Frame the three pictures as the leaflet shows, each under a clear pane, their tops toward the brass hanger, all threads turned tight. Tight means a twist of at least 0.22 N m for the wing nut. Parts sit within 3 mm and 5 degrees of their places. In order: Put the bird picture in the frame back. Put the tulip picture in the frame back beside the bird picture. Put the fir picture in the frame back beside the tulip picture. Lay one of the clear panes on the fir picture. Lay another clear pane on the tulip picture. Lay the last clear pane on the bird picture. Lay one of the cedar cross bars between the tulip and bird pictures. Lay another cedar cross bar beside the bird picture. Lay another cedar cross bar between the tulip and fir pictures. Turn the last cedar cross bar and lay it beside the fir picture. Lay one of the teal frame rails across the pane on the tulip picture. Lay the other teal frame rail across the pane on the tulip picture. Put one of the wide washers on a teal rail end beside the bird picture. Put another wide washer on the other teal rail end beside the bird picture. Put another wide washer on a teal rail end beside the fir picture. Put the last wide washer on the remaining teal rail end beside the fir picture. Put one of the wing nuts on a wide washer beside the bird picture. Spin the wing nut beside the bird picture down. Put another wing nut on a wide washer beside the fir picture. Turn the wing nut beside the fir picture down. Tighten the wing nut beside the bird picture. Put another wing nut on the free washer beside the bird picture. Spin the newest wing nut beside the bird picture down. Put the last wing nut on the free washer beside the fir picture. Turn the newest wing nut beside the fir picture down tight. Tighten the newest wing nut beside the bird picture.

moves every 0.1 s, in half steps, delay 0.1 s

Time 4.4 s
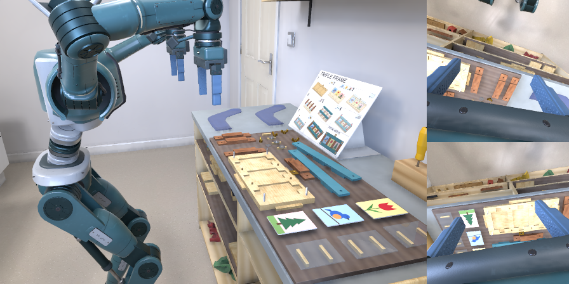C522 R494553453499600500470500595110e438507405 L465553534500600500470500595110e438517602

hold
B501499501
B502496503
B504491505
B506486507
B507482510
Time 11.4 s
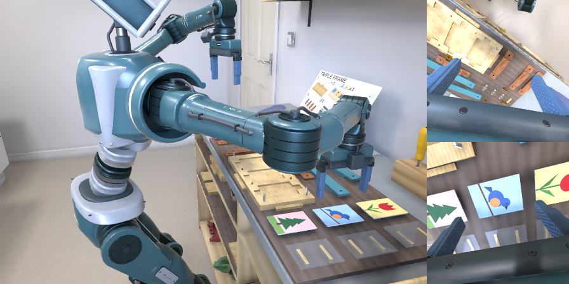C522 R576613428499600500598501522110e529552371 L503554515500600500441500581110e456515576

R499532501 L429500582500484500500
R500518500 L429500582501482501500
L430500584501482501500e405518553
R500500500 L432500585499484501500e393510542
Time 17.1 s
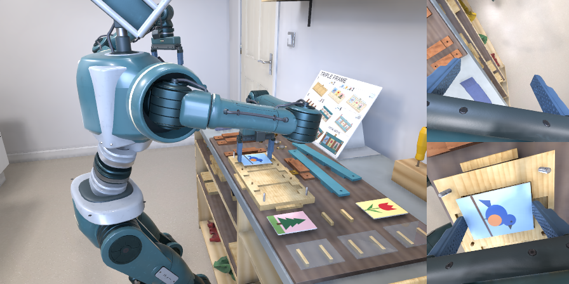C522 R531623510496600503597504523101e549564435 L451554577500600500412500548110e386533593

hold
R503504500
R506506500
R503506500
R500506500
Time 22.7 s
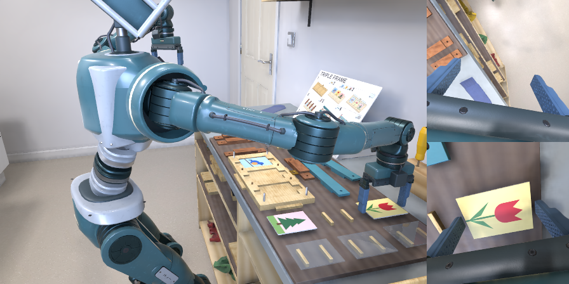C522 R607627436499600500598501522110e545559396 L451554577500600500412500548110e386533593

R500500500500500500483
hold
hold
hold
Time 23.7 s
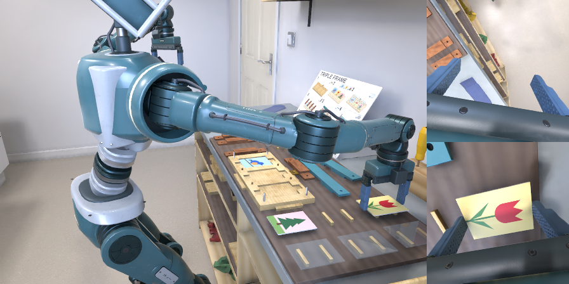C522 R607622436499600499598501522101e545557395 L451554577500600500412500548110e386533593

R453456534e493482480
R432480550501500501500e491490478
R422494557e491498484
R419498559503500503500e496504493
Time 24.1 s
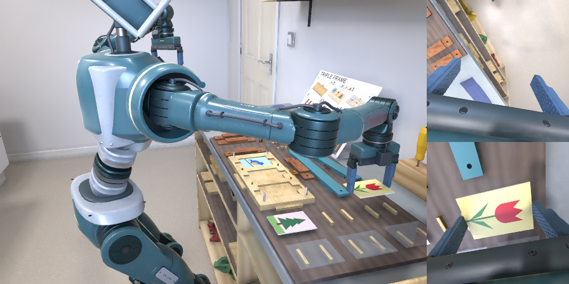C522 R595615444500600500598500522101e543554390 L451554577500600500412500548110e386533593

R417502561e500502500
R417502561e501502501
R420498561501500501500
R417500561501500504500
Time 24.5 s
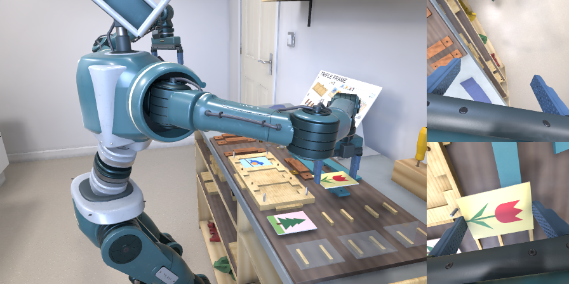C522 R577614457499600501598501522101e543554390 L451554577500600500412500548110e386533593

R417500561
R419500559
R419500559501498501500
R419502559503498503500
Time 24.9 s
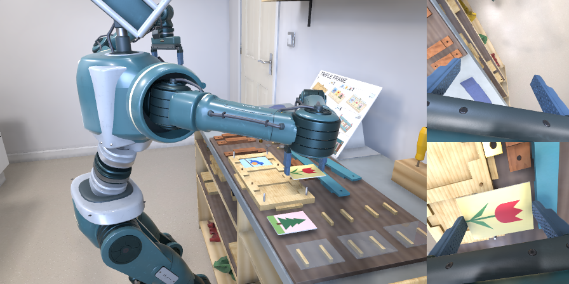C522 R558614470498600501597502522101e545556397 L451554577500600500412500548110e386533593

R419502559503500503500
R423504558
R439520546
R459536529501500501500
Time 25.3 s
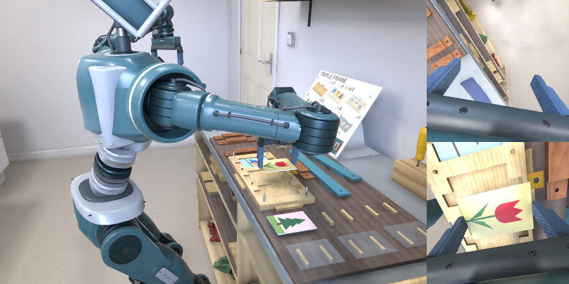C522 R541615483497600502597503523101e548559407 L451554577500600500412500548110e386533593

R479540513e501514513
R494534505e500508506
R500518500
R501506499
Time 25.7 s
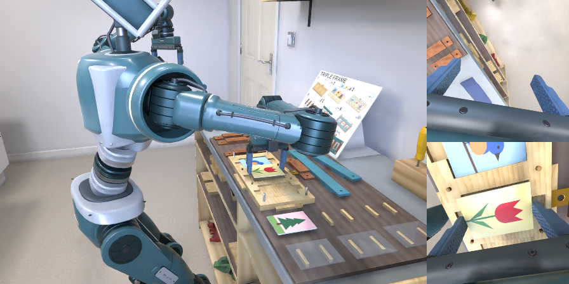C522 R537623485496600503597504522101e548562409 L451554577500600500412500548110e386533593

hold
R500500500
hold
R500502500
R500504500
R500506500
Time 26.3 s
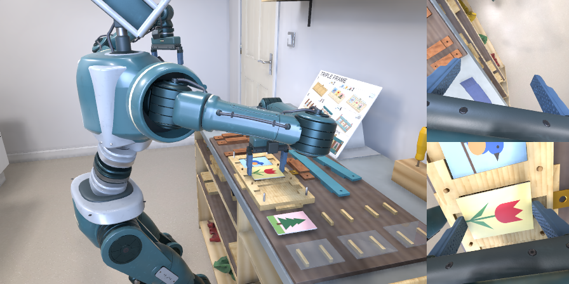C522 R537624485496600503597503522101e548562409 L451554577500600500412500548110e386533593

R500506500
hold
R501500499
R501502499497500497500
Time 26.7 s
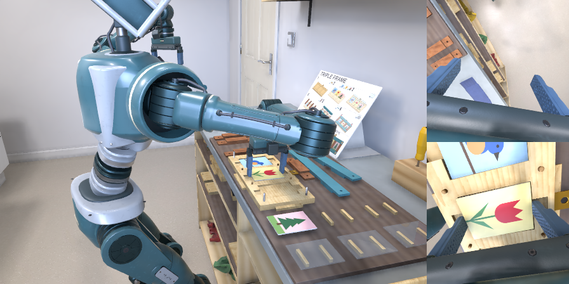C522 R537625485496600503597503523101e548562409 L451554577500600500412500548110e386533593

R501504499496500496500
R500506500496500496500
R500508500496500496500
hold
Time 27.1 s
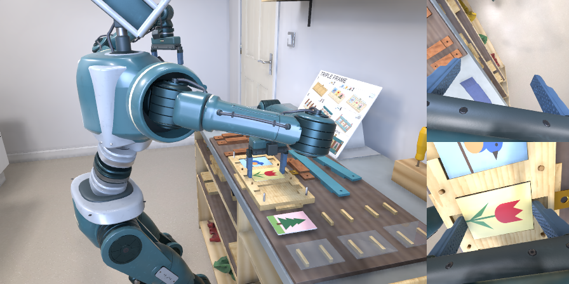C522 R537626485499600500597501522101e549563411 L451554577500600500412500548110e386533593

hold
hold
R500500500500500500510
hold
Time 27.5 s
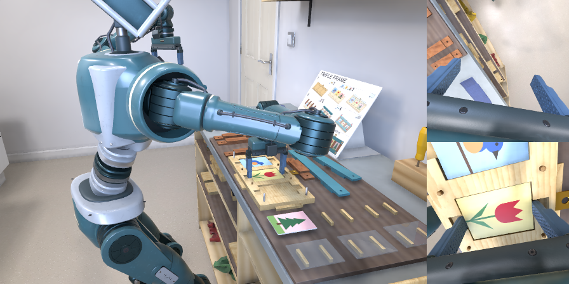C522 R537626485500600500597501522101e549563411 L451554577500600500412500548110e386533593

hold
hold
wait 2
R500486500
R501470499
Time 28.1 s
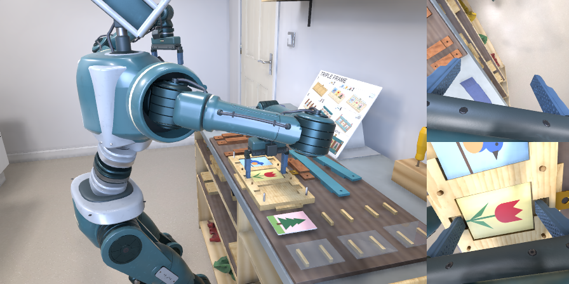C522 R537626485499600500597501522110e549562411 L451554577500600500412500548110e386533593

R501452489
R502444472
R503460444
R507482418
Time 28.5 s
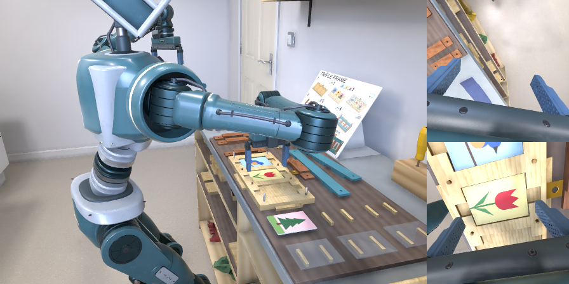C522 R538615480500600500597500522110e548557404 L451554577500600500412500548110e386533593

R508496404
R508500401
R510500400
R510500400
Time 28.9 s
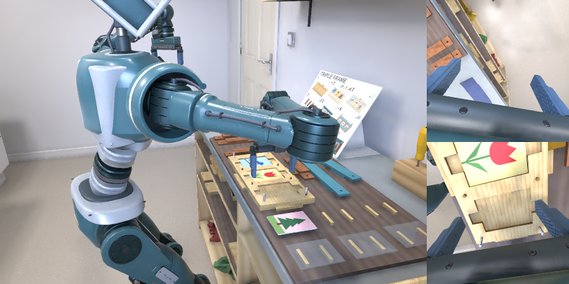C522 R540614459500600500597500522110e538555381 L451554577500600500412500548110e386533593

R508500398
R507500400
R508500401
R508502404
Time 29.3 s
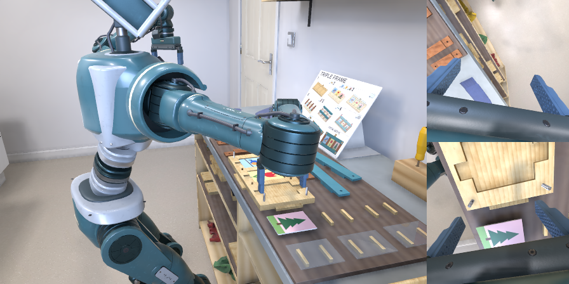C522 R542614437499600500597501523110e520550363 L451554577500600500412500548110e386533593

R507508421
R505514442
R503522468
R502528490
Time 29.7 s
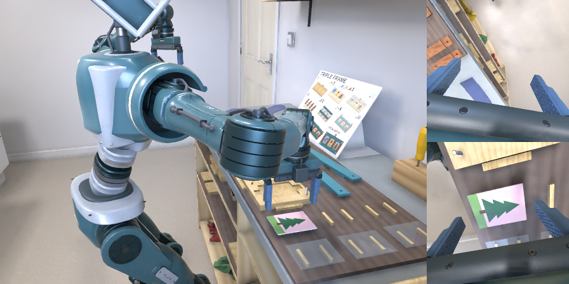C522 R544616422499600500597501522110e510546356 L451554577500600500412500548110e386533593

R501518499
R500506500
hold
hold
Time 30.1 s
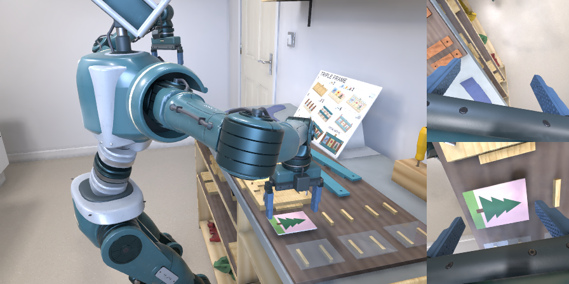C522 R544620421499600500597501522110e510546357 L451554577500600500412500548110e386533593

R500510500
R500520500
R501524501
R500524500
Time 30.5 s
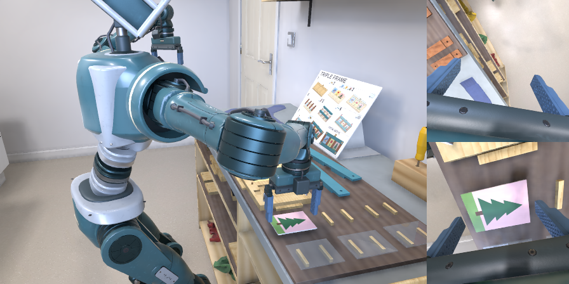C522 R544623421499600500597501522110e511547357 L451554577500600500412500548110e386533593

R500520500
R499516501
hold
R500502500
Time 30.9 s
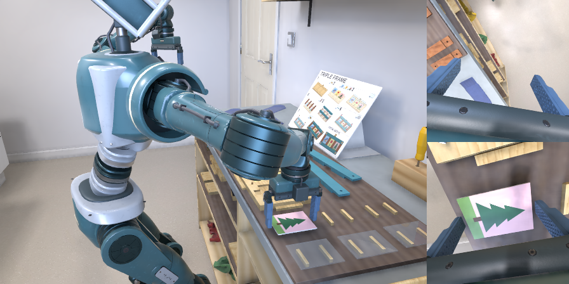C522 R544627422499600500597501522110e512547358 L451554577500600500412500548110e386533593

hold
R501500499500500500483
hold
R500500500
hold
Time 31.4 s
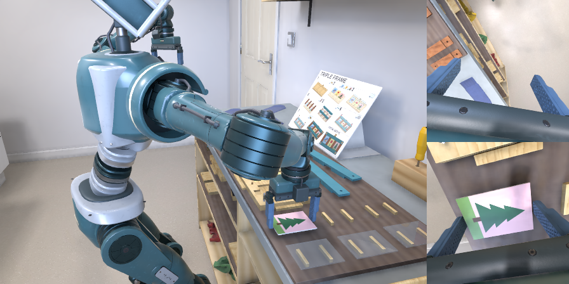C522 R544627421499600500597501522101e512547358 L451554577500600500412500548110e386533593

hold
hold
R500500500500500500490
hold
hold
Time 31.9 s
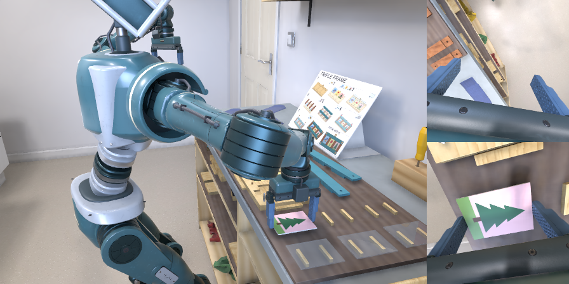C522 R544627421499600500597501522101e512547358 L451554577500600500412500548110e386533593

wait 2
R500486500
R500470503
R499452511
R498442528
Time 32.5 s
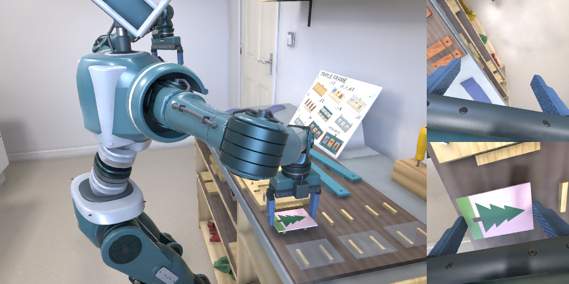C522 R544622422499600500597501522101e511546357 L451554577500600500412500548110e386533593

R498456555501500501500
R500480581503500503500
R499494595
R499498598503500503500e581520567
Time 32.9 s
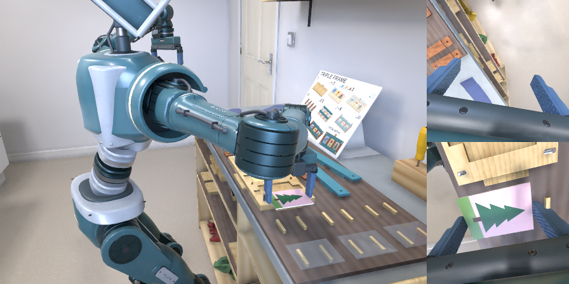C522 R543614436498600501597502522101e524551366 L451554577500600500412500548110e386533593

R499500598 L500500500
R499504592504500502500
R497522572
R499536547
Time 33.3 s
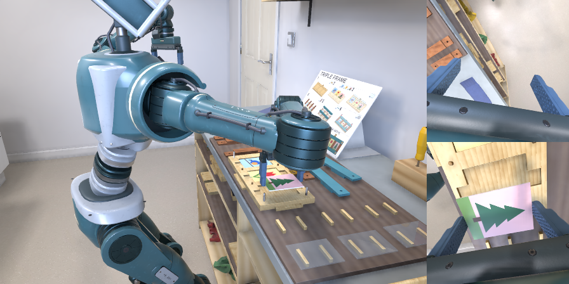C522 R543615456497600502597503522101e537555382 L451554577500600500412500548110e386533593

R500540521501500501500
R501534507
R500518500
hold
